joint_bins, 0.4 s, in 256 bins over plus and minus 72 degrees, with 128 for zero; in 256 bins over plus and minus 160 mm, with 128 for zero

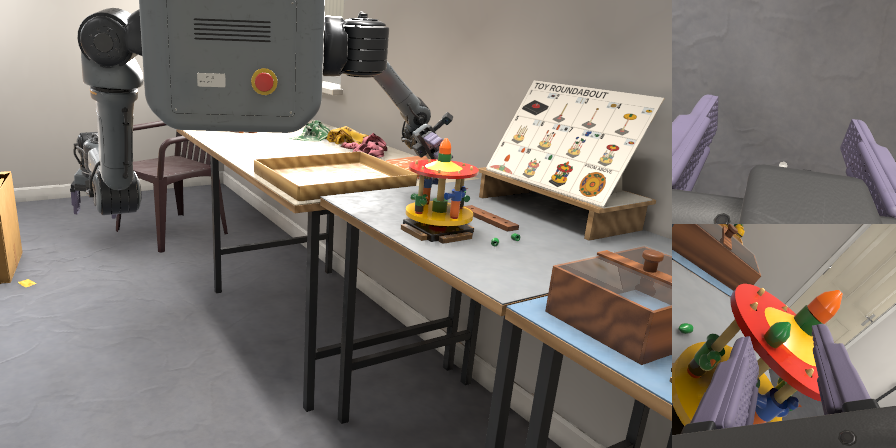R joints 92 3 137 69 29 108 111, 326 -506 988, -99 -13 0, -8 59 80, 42. L joints 7 4 23 93 4 -87 -28, 479 454 755, 21 11 -97, 1 -99 -11, 94. Torso joints 410. Base. Camera -1202 -105 1300, 94 -8 -32, -7 -100 4

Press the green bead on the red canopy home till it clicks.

128 130 130 127 129 129 102 113 128 128 128 128 128 128 128 255 127 128 128 128
